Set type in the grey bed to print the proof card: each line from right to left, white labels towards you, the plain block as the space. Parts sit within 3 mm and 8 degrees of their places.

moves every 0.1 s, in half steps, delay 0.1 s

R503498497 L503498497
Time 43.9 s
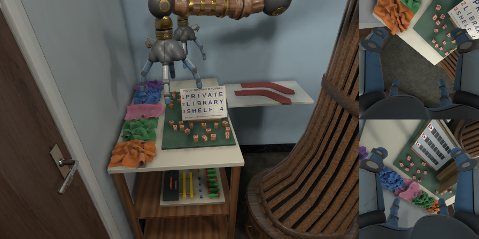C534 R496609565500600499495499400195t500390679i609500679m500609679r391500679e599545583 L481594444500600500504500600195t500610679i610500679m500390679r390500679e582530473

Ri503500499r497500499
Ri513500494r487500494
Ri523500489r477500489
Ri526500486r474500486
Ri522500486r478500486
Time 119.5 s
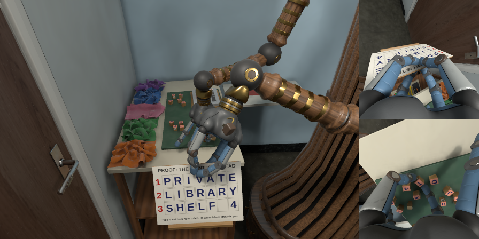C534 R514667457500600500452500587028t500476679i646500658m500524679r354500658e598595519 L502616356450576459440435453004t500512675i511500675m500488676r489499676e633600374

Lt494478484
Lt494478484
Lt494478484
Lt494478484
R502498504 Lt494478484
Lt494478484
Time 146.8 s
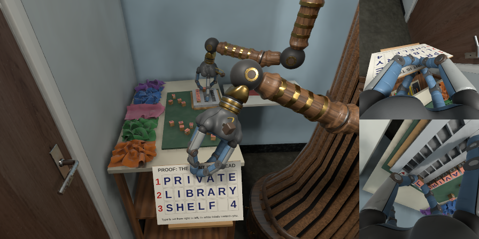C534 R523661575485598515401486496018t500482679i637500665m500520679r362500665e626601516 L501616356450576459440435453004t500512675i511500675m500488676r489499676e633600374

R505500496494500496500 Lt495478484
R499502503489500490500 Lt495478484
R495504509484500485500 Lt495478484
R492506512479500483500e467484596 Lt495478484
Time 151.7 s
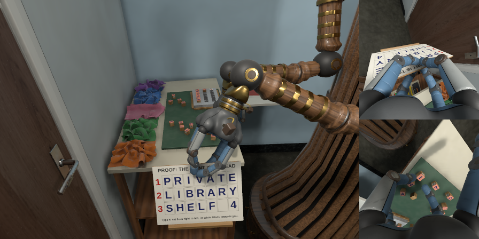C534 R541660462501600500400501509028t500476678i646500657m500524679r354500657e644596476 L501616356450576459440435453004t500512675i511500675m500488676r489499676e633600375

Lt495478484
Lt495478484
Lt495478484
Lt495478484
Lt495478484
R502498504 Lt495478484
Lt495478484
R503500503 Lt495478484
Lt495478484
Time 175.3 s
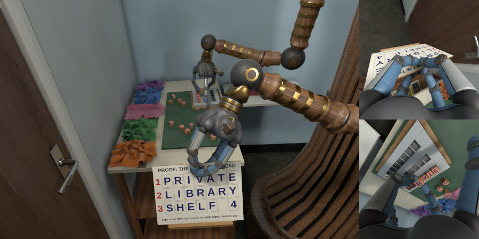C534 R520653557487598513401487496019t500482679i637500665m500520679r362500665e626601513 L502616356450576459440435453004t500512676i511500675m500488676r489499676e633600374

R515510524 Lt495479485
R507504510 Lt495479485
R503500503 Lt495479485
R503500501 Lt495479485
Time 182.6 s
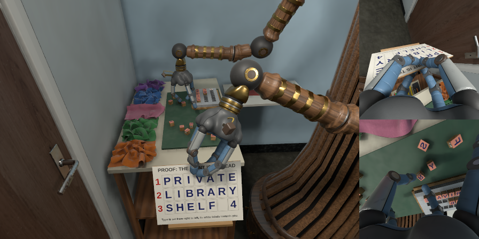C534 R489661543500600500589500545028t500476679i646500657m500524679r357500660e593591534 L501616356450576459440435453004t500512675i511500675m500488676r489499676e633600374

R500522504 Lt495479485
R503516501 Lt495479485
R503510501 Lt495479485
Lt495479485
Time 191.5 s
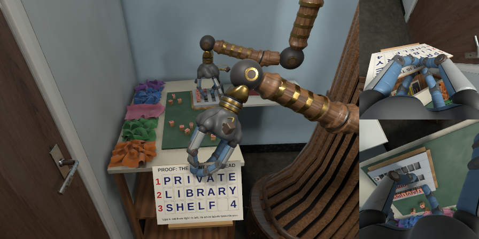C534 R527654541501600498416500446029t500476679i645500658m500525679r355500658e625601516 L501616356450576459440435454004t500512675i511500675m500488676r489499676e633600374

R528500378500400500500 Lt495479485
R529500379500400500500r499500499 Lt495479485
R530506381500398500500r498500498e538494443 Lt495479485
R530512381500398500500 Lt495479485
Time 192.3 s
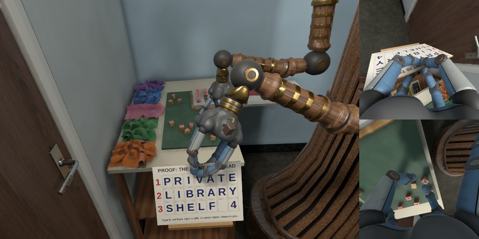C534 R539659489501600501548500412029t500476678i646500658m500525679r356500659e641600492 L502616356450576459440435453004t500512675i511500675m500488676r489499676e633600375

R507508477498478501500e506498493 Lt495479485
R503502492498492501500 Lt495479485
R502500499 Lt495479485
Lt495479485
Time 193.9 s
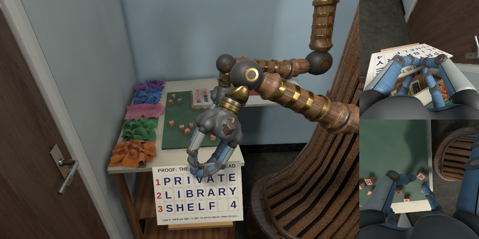C534 R540660484501600500561500420029t500476678i646500658m500525679r356500659e643599491 L501616356450576459440435453004t500512675i511500675m500488676r489499676e633600375

R513522509499500503500 Lt495479485
R510524507 Lt495479485
R506520504 Lt495479485
R502514504 Lt495479485
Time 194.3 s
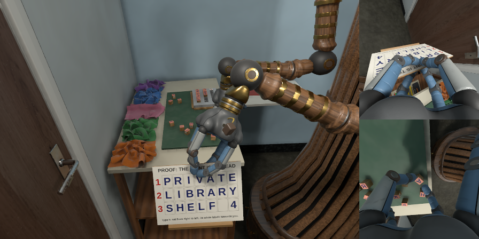C534 R542665485500600500561500421029t500476678i646500658m500525679r356500659e646599489 L502616356450576459440435453004t500512675i511500675m500488676r489499676e633600375

R501510502 Lt495479485
Lt495479485
Lt495479485
Lt495479485
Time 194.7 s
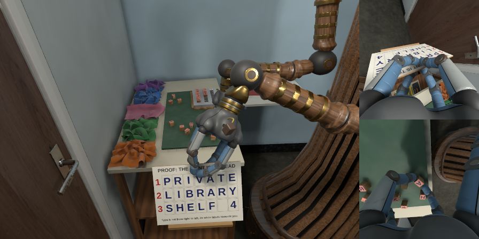C534 R542667485500600500561500420029t500476678i646500658m500525679r356500659e646599489 L502616356450576459440435453004t500512675i511500675m500488676r489499676e633600375

Lt495479485
Rt500504500m500495499r498500498 Lt495479485
Rm500494499 Lt495479485
Rt500504500m500495500 Lt495479485
Rt500504500m500495500 Lt495479485
Rt500504500m500498500 Lt495479485
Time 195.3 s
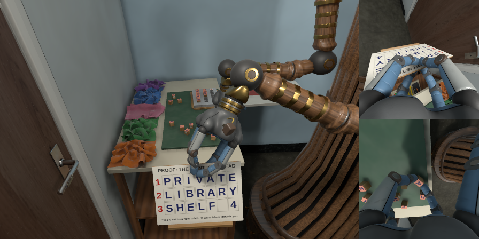C534 R542667485500600500561500420021t500480679i646500658m500520679r357500660e646599489 L501616356450576459440435453004t500512675i511500675m500488676r489499676e633600375

Rt500501499i499500501m500497498r498500498 Lt495479485
R501496502i497500502r500500499 Lt495479485
R503486501i497500503r501500501 Lt495479485
R503474501i497500502 Lt495479485
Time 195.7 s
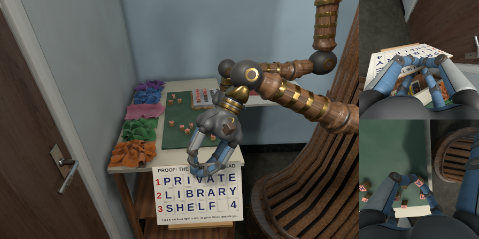C534 R542666485500600500561500420019t500480679i643500660m500519679r359500662e646599489 L501616356450576459440435453004t500512675i511500675m500488676r489499676e633600375

R501462502t500502499i495500504r499500499 Lt495479485
R500458509500506500500 Lt495479485
R495462527501524502500e491500495 Lt495479485
R488466551502546504500i497500502r502500501e487500491 Lt495479485
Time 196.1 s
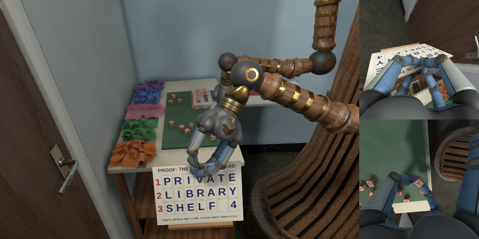C534 R541657488499600501554501416019t500480679i639500664m500519678r359500662e645599489 L502616356450576459440435453004t500512675i511500675m500488676r489499676e633600375

R480468582502574505500e480500494 Lt495479485
R476472603504594509500r504500503e474502496 Lt495479485
R475484610502600510500e471502500 Lt495479485
R474494608501602513500e469502505 Lt495479485
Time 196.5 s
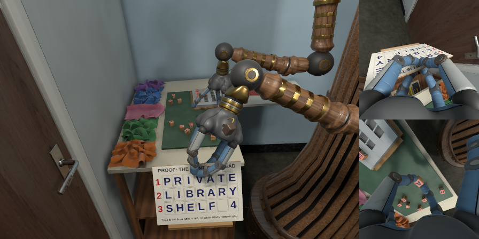C534 R537652505495600504501504400019t500480678i636500665m500519678r362500664e642599488 L501616356450576459440435453004t500512675i511500675m500488676r489499676e633600375

R473498609502602514500e467502510 Lt495479485
R474500608500600515500e466504518 Lt495479485
R474500608498600516500e466506526 Lt495479485
R474502606499598518500e467506535 Lt495479485
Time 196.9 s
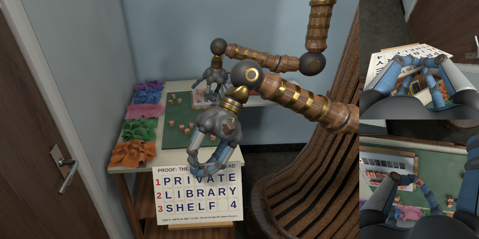C534 R530652529491599509430500429019t500480678i636500665m500519678r364500665e635599490 L501616356450576459440435453004t500512675i511500675m500488676r489499676e633600374

R475510606497596519500e472506539 Lt495479485
R480514591497582517500 Lt495479485
R486514561498556514500 Lt495479485
R493510532500532509500 Lt495479485
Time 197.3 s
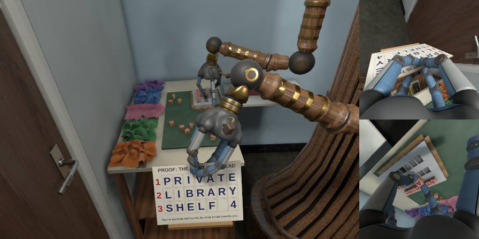C534 R525654550487598515401489487019t500480678i636500665m500519678r364500665e629601499 L501616356450576459440435453004t500512675i511500675m500488676r489499676e633600375

R499504513500514504500 Lt495479485
R502500504 Lt495479485
Lt495479485
Lt495479485
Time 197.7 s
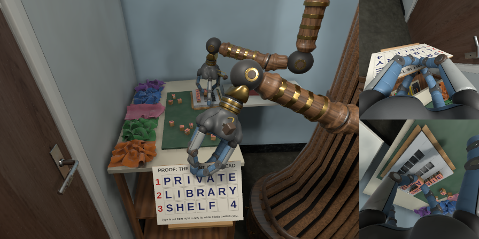C534 R524656553486598516401486498019t500480678i636500665m500519678r364500665e628601501 L502616356450576459440435453004t500512675i511500675m500488676r489499676e633600374

Lt495479485
Lt495479485
Lt495479485
Lt495479485
R501502502 Lt495479485
R500510500497502499500 Lt495479485
R500516500 Lt495479485
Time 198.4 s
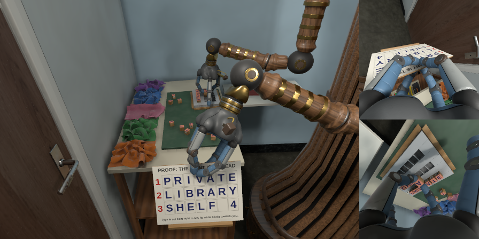C534 R524656553486598516401486497019t500480678i636500665m500519678r364500665e628601501 L502616356450576459440435453004t500512675i511500675m500488676r489499676e633600375

R500518500498500501500 Lt495479485
R500514500 Lt495479485
R502512499 Lt495479485
R504508498 Lt495479485m517538465
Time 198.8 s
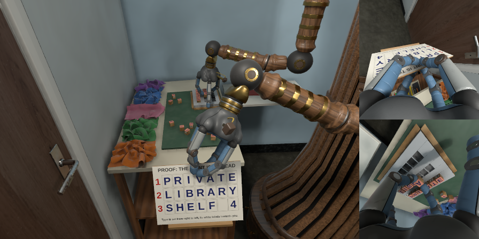C534 R523660553486598515401487498019t500480678i636500665m500519678r364500665e628601502 L501616356450576459440435453004t500512675i511500675m500488676r489499676e633600375

R504504500 Lt495479485
R504500498 Lt495479485
R506500495 Lt495479485
R506500495497500497500 Lt495479486
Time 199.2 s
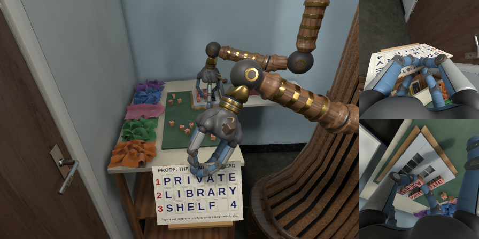C534 R524661552486598514401486498019t500480678i636500665m500519678r364500665e628601501 L501616356450576459440435453004t500512675i511500675m500488676r489499676e633600375

R503500501492500493500 Lt495480486
R497502508486500489500 Lt495479485
R492506512482500484500 Lt495479485
R493508514481500482500 Lt495479485
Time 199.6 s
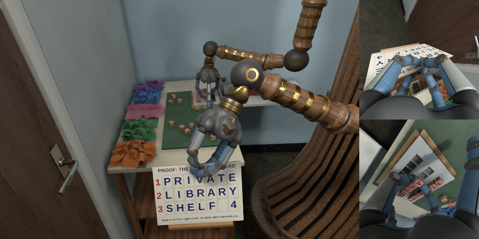C534 R523662552493599507400493499019t500480678i636500665m500519678r364500665e627601508 L502616356450576459440435453004t500512676i511500675m500488676r489499676e633600375

R498506510486500489500 Lt495479485
R500502504491500495500 Lt495479485
Lt495479485
Lt495479485
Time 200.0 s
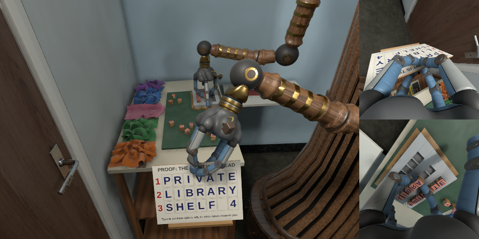C534 R523663554500600499400500499019t500480678i636500665m500519678r364500665e622600526 L501616356450576459440435454004t500512676i511500675m500488676r489499676e633600374

Lt495479485
Lt495479485
R503500501m500499500 Lt495479485
Rt500501500m500499500 Lt495479485
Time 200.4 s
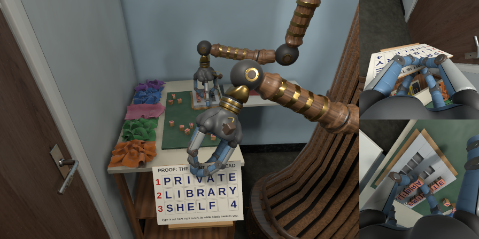C534 R523663554500600499400500499019t500480678i636500665m500519679r364500665e622600526 L501616356450576459440435454004t500512676i511500675m500488676r489499676e633600374

Rt500499500m500501500 Lt495479485
Rt500498500m500501499 Lt495479485
Rt500497500m500502500 Lt495479485
Rm500503500 Lt495479485
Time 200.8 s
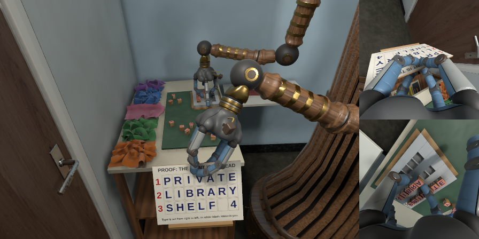C534 R523663554500600499400500499022t500478679i636500665m500520678r364500665e623600526 L501616356450576459440435453004t500512676i511500675m500488676r489499676e633600374

Ri503500498r497500498 Lt495479485
Rm500503500 Lt495479485
R502496499m500504501 Lt495479485
R502488499 Lt495479485
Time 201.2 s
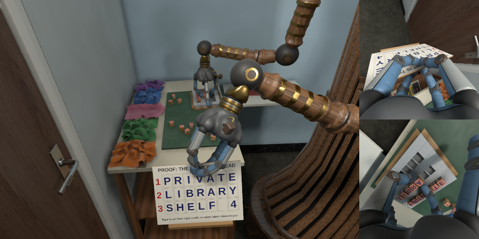C534 R523663554500600499400500499025t500477679i639500663m500521678r361500663e623600526 L502616356450576459440435454004t500512676i511500675m500488676r489499676e633600374

R502478499 Lt495479485
R500468500i502500498r498500498e496496521 Lt495479485
R499466494500504500500i504500496m500499500r496500496 Lt495479485
R496472476500518500500i505500496r495500496 Lt495479485
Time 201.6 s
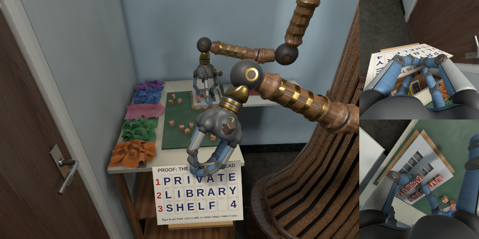C534 R522658554500600499400500500028t500477679i640500663m500524679r360500663e622600527 L501616356450576459440435453004t500512676i511500675m500488676r489499676e633600374

R485482448500534500500i505500496m500499500r495500496 Lt495479485
R479490424499550498500 Lt495479485
R472496409500560500500 Lt495479485
R470500406500564500500i501500499 Lt495479485
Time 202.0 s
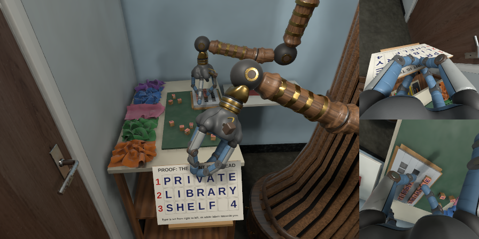C534 R519655541501600499404501530027t500477679i645500658m500523679r354500658e621599527 L502616356450576459440435454004t500512676i511500675m500488676r489499676e633600374

R470500406500564500500 Lt495479485
R470498406501564502500 Lt495479485
R472498405499566503500e468492508 Lt495479485
R472500405499566503500 Lt495479485
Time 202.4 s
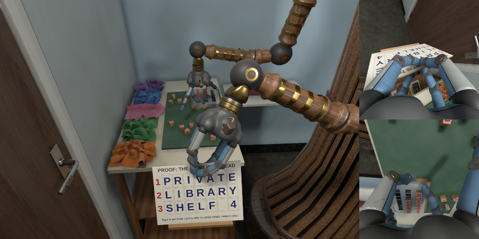C534 R512655520501600500430501572027t500477679i646500658m500523679r354500658e615599527 L501616356450576459440435454004t500512676i511500675m500488676r489499676e633600374

R471508408499564503500 Lt495479485
R470514406499564503500 Lt495479485
R470516406498566501500 Lt495479485
R472516409498564501500 Lt495479485
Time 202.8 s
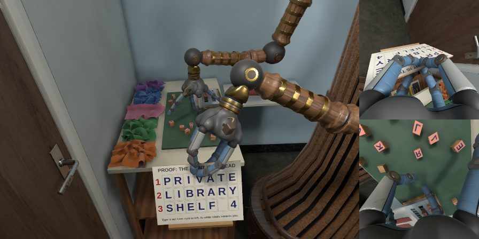C534 R505657499501600501473500596027t500477679i646500657m500523679r354500658e606596527 L501616356450576459440435454004t500512676i511500675m500488676r489499676e633600374

R478516433499546503500 Lt495479485
R489512461497528503500 Lt495479485m517538466
R497506484497514503500e490496502 Lt495479485
R499502494e492498506 Lt495479485
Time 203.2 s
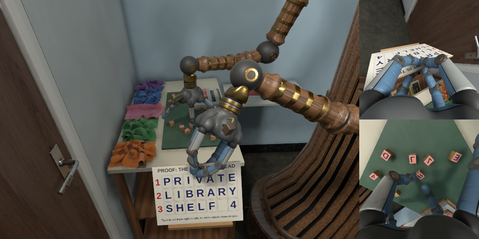C534 R501660486501600500505500600027t500477679i646500657m500523679r354500658e598594524 L501616356450576459440435453004t500512676i511500675m500488676r489499676e633600374

R500500500498502501500 Lt495479485
Lt495479485
Lt495479485
Lt495479485
R501500502 Lt495479485
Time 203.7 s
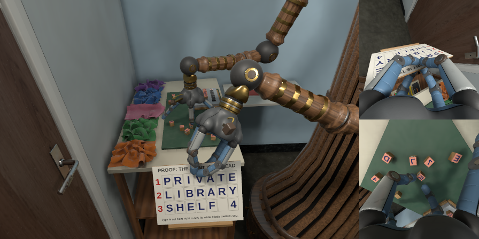C534 R500661485500600500506500600027t500477679i646500657m500523679r354500658e597594524 L501616356450576459440435453004t500512676i511500675m500488676r489499676e633600374

R495508502 Lt495479485
R490518502501500502500 Lt495479485
R493522503 Lt495479485
R499522503 Lt495479485
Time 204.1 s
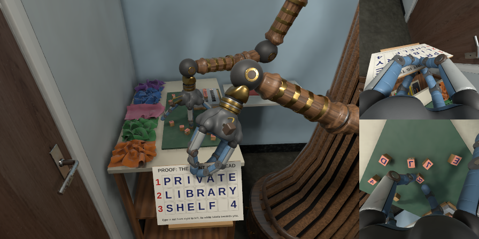C534 R499664485500600500506500600027t500477679i646500657m500523679r354500658e596594525 L501616356450576459440435453004t500512676i511500675m500488676r489499676e633600374

R500516500 Lt495479485
R503510501 Lt495479485
Lt495479485
R503500501 Lt495479485
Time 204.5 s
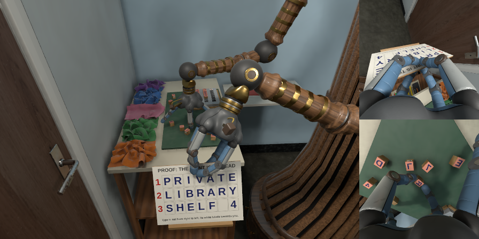C534 R498667486500600500506500600027t500477679i646500657m500523679r354500658e596594524 L501616356450576459440435453004t500512676i511500675m500488676r489499676e633600374

Lt495479485
Lt495479485
Rt500503500m500497500 Lt495479485
Rt500505500m500495500 Lt495479485
Rt500505500 Lt495479485
Rt500505500m500495500 Lt495479485
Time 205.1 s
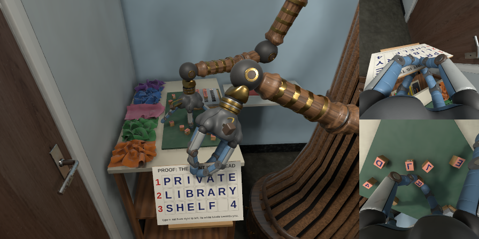C534 R498667486499600500506500600021t500480679i646500657m500520679r354500658e596594524 L501616356450576459440435453004t500512676i511500675m500488676r489499676e633600374

Rt500501499m500497499 Lt495479485
Rt500501499i496500503m500497498r502500502 Lt495479485
R503498501t500501498i494500505r503500503 Lt495479485
R503488501r504500503 Lt495479485
R503476501t500502499i496500503 Lt495479485
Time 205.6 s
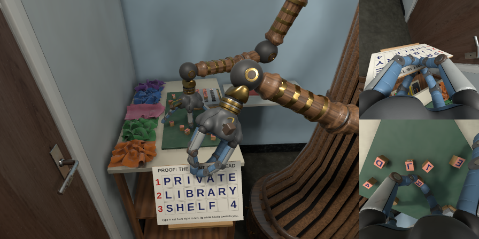C534 R499667486499600500506500600019t500480679i643500660m500519679r356500659e596594524 L501616356450576459440435453004t500512676i511500675m500488676r489499676e633600374

R503464501i496500503r502500502 Lt495479485
R503458503500498500500r504500503 Lt495479485
R508460518503486501500 Lt495479485
R517466538504470500500 Lt495479485
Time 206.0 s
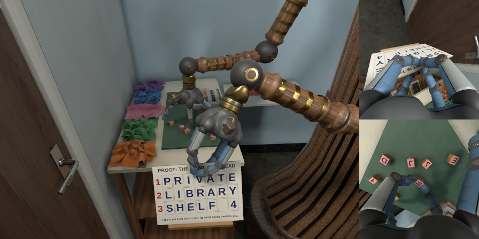C534 R499659486499600500504500600019t500481679i638500664m500519679r361500663e597594525 L501616356450576459440435453004t500512676i511500675m500488676r489499676e633600374

R529468564505452502500e537508518 Lt495479485
R535470583508438503500 Lt495479485
R537480586510436502500 Lt495479485
R537492582509438500500 Lt495479485
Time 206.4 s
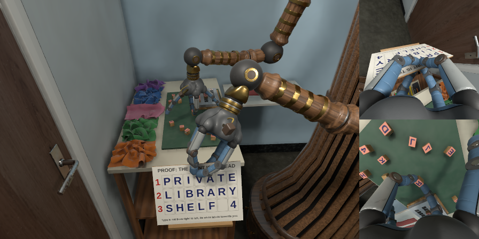C534 R504653499496600503471496596019t500481679i637500664m500519679r363500665e605596527 L501616356450576459439435453004t500512676i511500675m500488676r489499676e633600374

R536498578511440500500 Lt495479485
R534500575511444500500 Lt495479485
R533502573511446500500 Lt495479485
R533502573513446499500 Lt495479485
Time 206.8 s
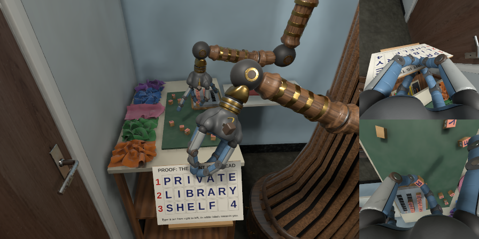C534 R512652518492599507428489569019t500481679i637500664m500519679r363500665e621600518 L501616356450576459440435453004t500512676i511500675m500488676r489499676e633600374

R533500573513444499500 Lt495479485
R533500573513444499500 Lt495479485
R534506575514444498500 Lt495479485
R534514579516442497500e523502474 Lt495479485
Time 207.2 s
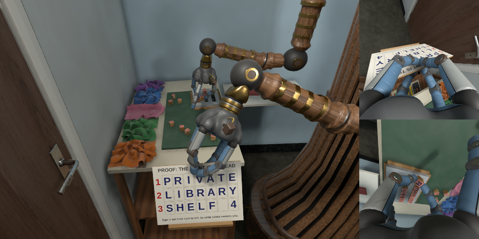C534 R517652532489599510408486537019t500481679i637500664m500519679r363500665e627601509 L502616356450576459440435453004t500512676i511500675m500488676r489499676e633600374

R529516568514452496500e520502491 Lt495479485
R521514546510468498500e513500499 Lt495479485
R512510526506482499500 Lt495479485
R507506510504492498500 Lt495479485
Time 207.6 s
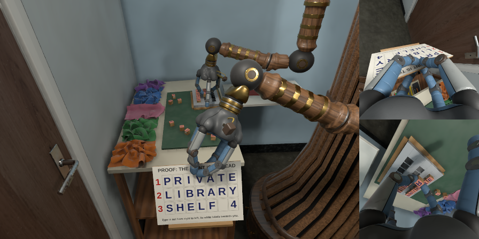C534 R523655546486598514401486501019t500481679i637500664m500519679r363500665e631601504 L501616356450576459440435453004t500512676i511500675m500488676r489499676e633600374

Lt495479485
Lt495479485
Lt495479485
Lt495479485
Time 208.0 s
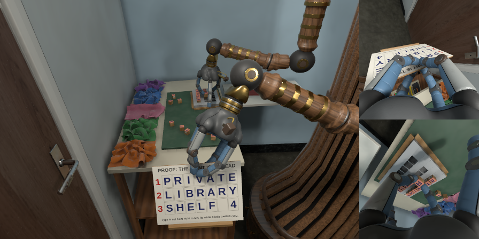C534 R524656547486598515401486497019t500481679i637500664m500519679r363500665e631601504 L501616356450576459440435453004t500512676i511500675m500488676r489499676e633600374

Lt495479485
Lt495479485
Lt495479485
R501504502 Lt495479485
R502514504498498501500 Lt495479485
R502518504 Lt495479485
R503518501 Lt495479485
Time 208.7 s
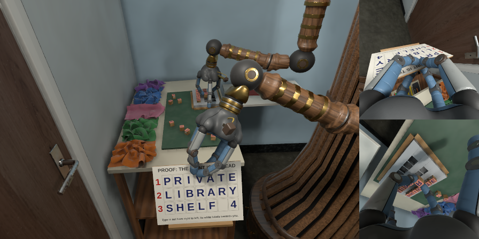C534 R524658548486598514401486497019t500481679i637500664m500519679r363500665e631601504 L501616356450576459440435453004t500512676i511500675m500488676r489499676e633600374

R503514501 Lt495479485
R503512501 Lt495479485
R502506499 Lt495479485
R502502499 Lt495479485
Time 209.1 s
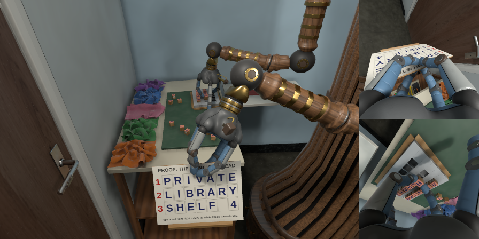C534 R524661548486598514401486497019t500481679i637500664m500519679r363500665e632601504 L501616356450576459440435453004t500512676i511500675m500488676r489499676e633600374

R505500498 Lt495479485
R508500494 Lt495479485
R505500496496500495500 Lt495479485
R501500502489500490500 Lt495479485
